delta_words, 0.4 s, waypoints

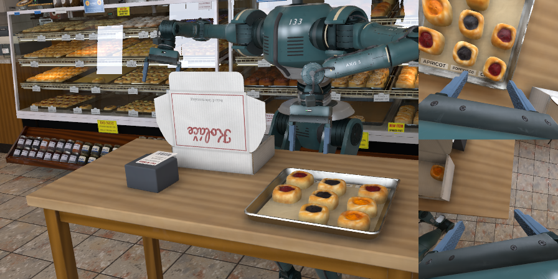R -214 321 1845, -24 90 -36, -97 -20 14, 110. L 249 452 1314, -12 97 -22, -89 0 45, 86. Base. Camera 559, -2 29 96, 100 8 0

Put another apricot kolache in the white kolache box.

R right 0 L right 67 down 13 near 153 tipnear 1 B500500500
